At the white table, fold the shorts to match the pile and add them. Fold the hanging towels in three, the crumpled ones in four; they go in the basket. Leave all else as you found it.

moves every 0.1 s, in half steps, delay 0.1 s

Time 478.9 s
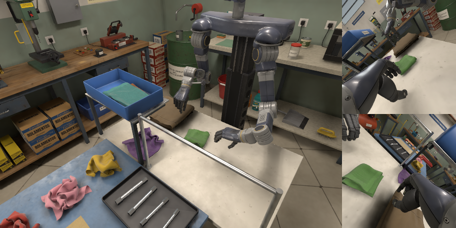C536 R505677502493599488451486414012t515528625i515566625m506543574r490540566l479539560e550666593 L557686439478595521569531434050t515486624i521421625m504421625r487420622l472418609e620661472

L498500506t500494500i500505500m500504500r500505500l500504500
L494502518500498500500
L487504532498496499500m500504500r500505500l500504500
L479506546497492498500t500495499i499502500m500501500l500503500
L473510554498490496500t499500500l500501500
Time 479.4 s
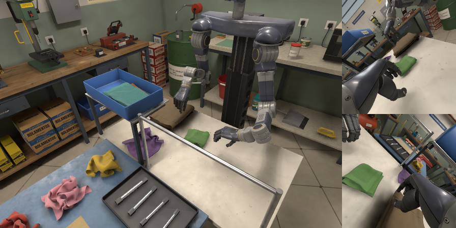C536 R505677502493599488451486414012t515528625i515566625m506543574r490540566l479539560e551666593 L556687442478595520570530435040t515480624i521426625m504425625r487425622l472422609e620662476

L468514558498488496500t500496499i500502500m500501500l500501500
L462516559497486498500t500501500i501500500m500500501
L457518556497484498500m500502500
L457520553500484497500i500499500
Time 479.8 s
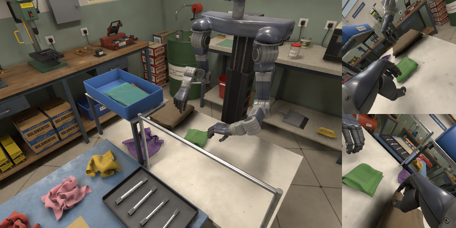C536 R505677502493599488451486414012t515528625i515566625m506543574r490540566l479539560e551666593 L549690454478596516576527441036t515477624i521427625m504425625r487426622l472424609e618666488

L457522546498484499500m500501500
L462520539497484498500
L471516530498486499500
L479512522498490499500
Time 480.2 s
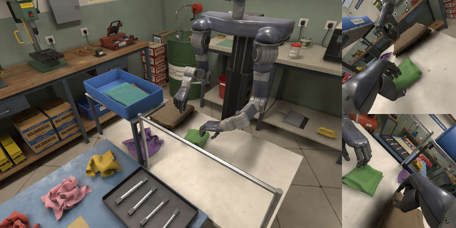C536 R505677502493599488451486414012t515528625i515566625m506543574r490540566l479539560e551666593 L539695464479597512583524451038t515479624i521426625m504426625r487426622l472424609e617668499

L490506510
L498500503500498500500
hold
hold
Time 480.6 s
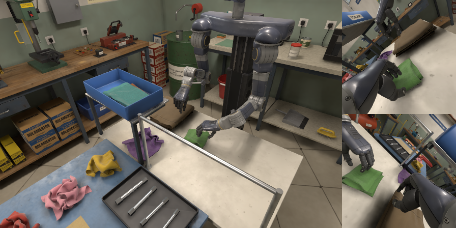C536 R505677502493599488451486414012t515528625i515566625m506543574r490540566l479539560e551666593 L536697467479597511586524455038t515479624i521426625m504426625r487426622l472424609e616668502

L502504501
L502508501
L501512498500498500500
L501516498
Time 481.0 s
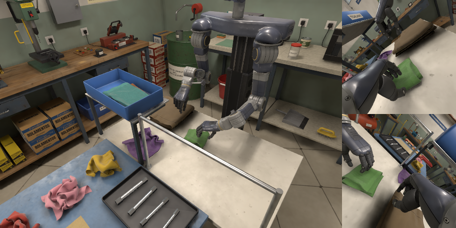C536 R505677502493599488451486414012t515528625i515566625m506543574r490540566l479539560e551666593 L536698467479597511586524455038t515479624i521426625m504426625r487426622l472424609e616668503

L500520500500498500500
L500520500
L500518500500498500500
L500518500500496500500
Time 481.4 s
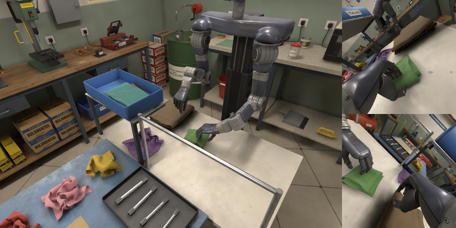C536 R505677502493599488451486414012t515528625i515566625m506543574r490540566l479539560e551666593 L536702466479597511587524456038t515479624i521426625m504426625r487426622l472424609e616668504

L500514500
L503508500
L502504501
hold
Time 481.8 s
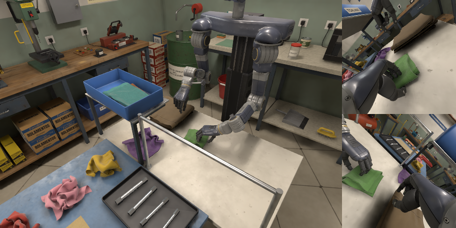C536 R505677502493599488451486414012t515528625i515566625m506543574r490540566l479539560e551666593 L536705466478597511587524458038t515479624i521426625m504426625r487426622l472424609e616668505

Li500501500
Lt500501501
R502498501 Lt500497500i500504500m500505500r500505500l500504500
L499502502500500503500t500496500i500505500l500505500
L498504503503500507500t500495500i500505500m500505500r500506500l500505500
L498502503504500508500t500496500i500505500m500505500r500506500l500505500
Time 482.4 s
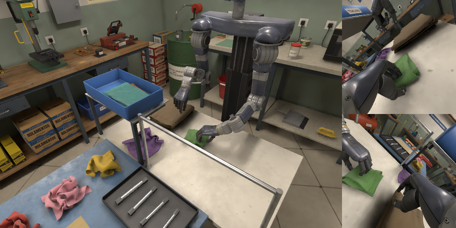C536 R505677502493599488451486414012t515528625i515566625m506543574r490540566l479539560e550666593 L536705466477597511587526458032t515476624i521430625m504430625r487430622l472428609e616668505

L498502503504500508500t500496500i500505500m500505500r500506500l500505500
L496504502504500508500t500496500i500505500m500505500r500506500l501506500
L498504503505500511500t500496500i500506500m500506500r500506500l501506500
L498504503506500512500t500496500i500506500m500506500r500506499l500506500
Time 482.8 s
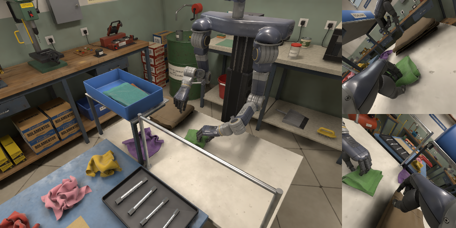C536 R505677502493599488451486414012t515528625i515566625m506543574r490540566l479539560e550666593 L534705467471595514585533458024t515473624i521434626m504435626r487436622l472435609e616668505

L496506505507500515500t500495500i500507500m500506500r500507499l500505500
L498506503507500515500t500497500i500508499m500507499r501506500l500506500
L498506503505500511500t499500500i500509499m500508499r501505500l500506500
L498506503504500505500i500509499m500508499r500506500l500506500
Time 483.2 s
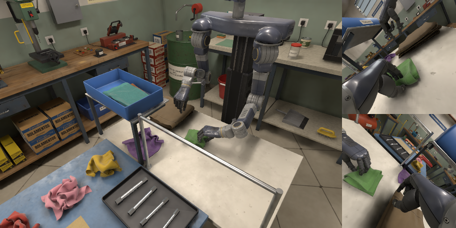C536 R506677502493599488451486414012t515528625i515566625m506543574r490540566l479539560e550666593 L534704467461590518581543460017t516471625i521440626m504439627r487443622l472442610e616668506

Li500508499m500508498r500506499l500506500
Li499508499m500508499r500506499l500506500
L500508503i499503499m500508499r500506499
Lm500508499
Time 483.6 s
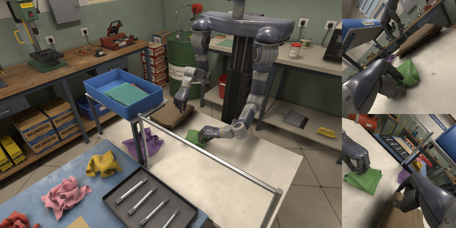C536 R505677502493599488451486414012t515528625i515566625m506543574r490540566l479539560e550666593 L533704467460590519581544461012t516473625i521446627m504445627r487449622l472450610e616668506

Lt500488498i500509497m501506497
Lt502472491i499516494m501510494
Lt504459482i498523489m501513492
Lt503457479i497524488m501514492
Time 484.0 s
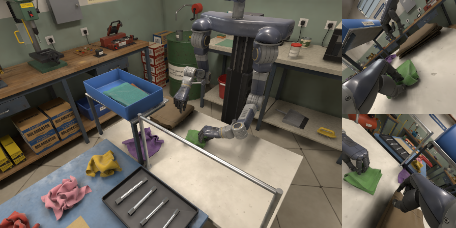C536 R505677502493599488451486414012t515528625i515566625m506543574r490540566l479539560e550666593 L533704467460589519580545461006t517469625i521449626m504448626r487451622l472451610e616668506

Li497525487
Lm502513493
Lt503461479i497527486m500514493
L502506501
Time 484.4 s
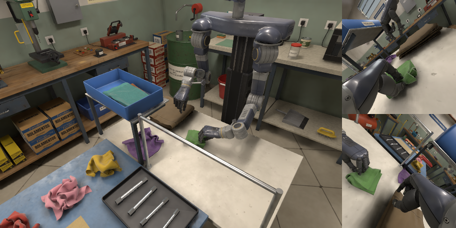C536 R505677502493599488451486414012t515528625i515566625m506543574r490540566l479539560e550666593 L533704467459589519580545461003t518466624i521448626m507449626r487451622l472451610e616668506

L500500503500500497500
L500494503499500494500
L498484503497500493500t503461480m500514493
L496474502496500492500
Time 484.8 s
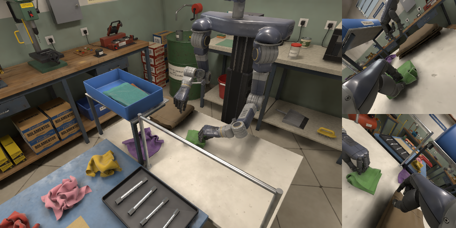C536 R505677502493599488451486414012t515528625i515566625m506543574r490540566l479539560e550666593 L533703467462590519581543460002t518466624i521448626m505450626r487452622l472451610e616668506

L494466505494500491500t503460479
L493464507495500489500
L491466509495500489500
L490466507494500491500
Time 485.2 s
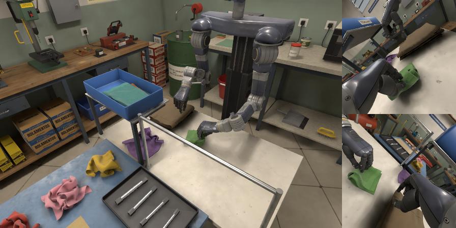C536 R505677502493599488451486414012t515528625i515566625m506543574r490540566l479539560e550666593 L532696468468594516584535459002t518466624i521448626m503450626r487452621l472451610e616668504

L487468508494500491500
L487472508496500492500
L488478506497498493500
L491484506499500494500m502513493
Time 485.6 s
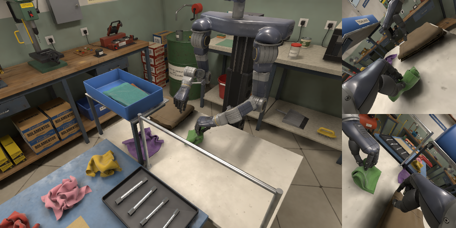C536 R505677502493599488451486414012t515528625i515566625m506543574r490540566l479539560e550666593 L529690469475596512586528458002t518466624i521448626m503451626r487452621l472451610e616668500

L496492505500500497500
hold
hold
L502498501
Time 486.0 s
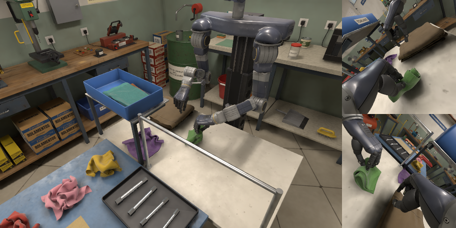C536 R505677502493599488451486414012t515528625i515566625m506543574r490540566l479539560e550666593 L528689470477597512587526458002t518466624i521448626m504451626r487452621l472451610e616668498

L499496502
L493488503498500499500e504498481
L485478507496500495500
L480466508496498495500
L477456511496496495500
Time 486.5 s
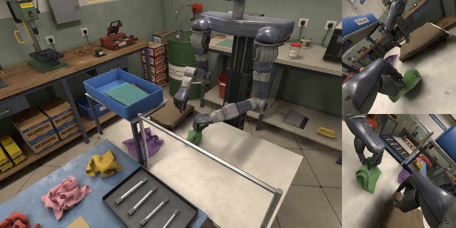C536 R505677502493599488451486414012t515528625i515566625m506543574r490540566l479539560e550666593 L527686470478597510587524458002t518466624i521448626m504451626r487452621l472451610e616668494

L483448507498490496500
L491444506500486497500
L496442505500480500500
L499442504500472500500
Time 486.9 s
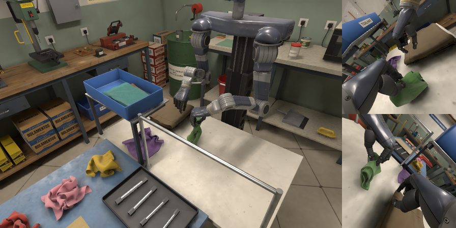C536 R505677502493599488451486414012t515528625i515566625m506543574r490540566l479539560e550666593 L523676472481598508591521463002t518466624i521448626m504451626r487453621l472451610e615666487

L502444504500468500500
L502448504500468500500
L502452504500468500500
L504456501500470500500
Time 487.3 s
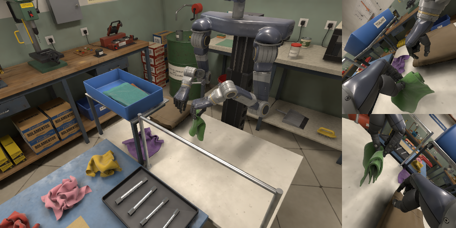C536 R505677502493599488451486414012t515528625i515566625m506543574r490540566l479539560e550666593 L523664472479598503597521484002t517466624i521448626m504450626r487453621l472451610e614666486

L507458500500472500500
L507460500500472500500
L507466500500472500500
L509472501500474500500
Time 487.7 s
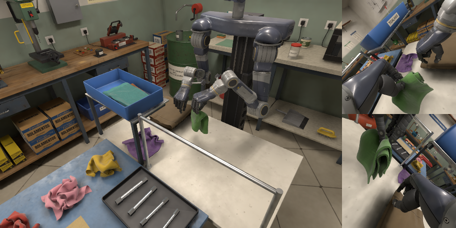C536 R505677502493599488451486414012t515528625i515566625m506543574r490540566l479539560e550666593 L524654472479598498598521506002t517466624i521448626m504450626r487453621l472451610e611665483

L509478501500480500500
L507484500500486500500
L504492501500492500500
hold
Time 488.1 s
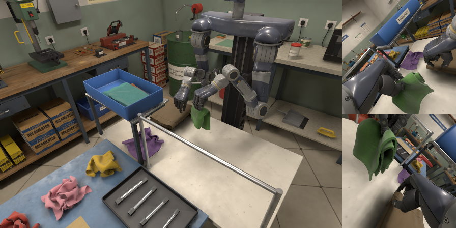C536 R505677502493599488451486414012t515528625i515566625m506543574r490540566l479539560e550666593 L525649471479598495595521521002t517466624i521448626m504450626r487453621l472451610e609665481

hold
hold
hold
hold
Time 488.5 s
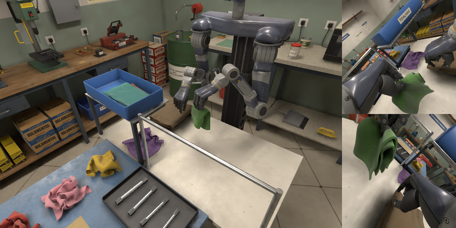C536 R505677502493599488451486414012t515528625i515566625m506543574r490540566l479539560e550666593 L525649471479598495595521522002t517466624i521448626m504450626r487453621l472451610e609665481

hold
hold
hold
hold
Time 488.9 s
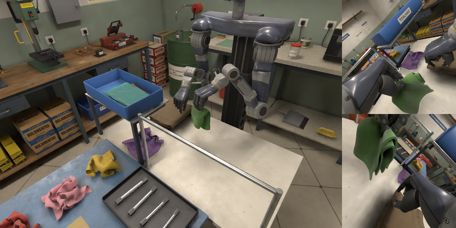C536 R505677502493599488451486414012t515528625i515566625m506543574r490540566l479539560e550666593 L525649471480598495595521522002t517466624i521448626m504450626r487453621l472451610e609665481

hold
hold
hold
hold
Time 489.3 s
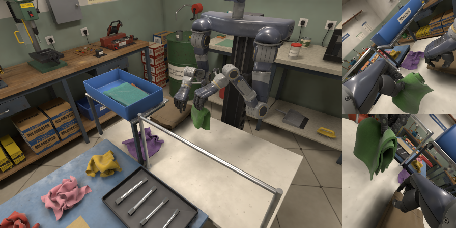C536 R505677502493599488451486414012t515528625i515566625m506543574r490540566l479539560e550666593 L525649471480598495595521522002t517466624i521448626m504450626r487453621l472451610e609665481

hold
hold
hold
hold
